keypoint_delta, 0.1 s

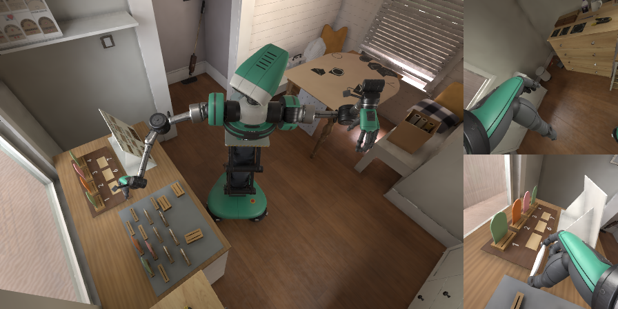R -537 1139 594, -34 92 -19, -59 -5 80, 49, tips 15 3 125, 15 90 126, 6 44 67, -10 41 58, -21 40 53. L 571 676 635, 0 100 0, -3 0 100, 96, tips 15 12 123, 21 -106 124, 4 -106 125, -13 -107 122, -28 -104 102. Base. Camera 1268, 5 79 61, 100 -6 0

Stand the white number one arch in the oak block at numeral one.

R499501500492499511509500488t500506501i499495501m500500500r500500500l500500500 L498500499501499501501499501 B494459517
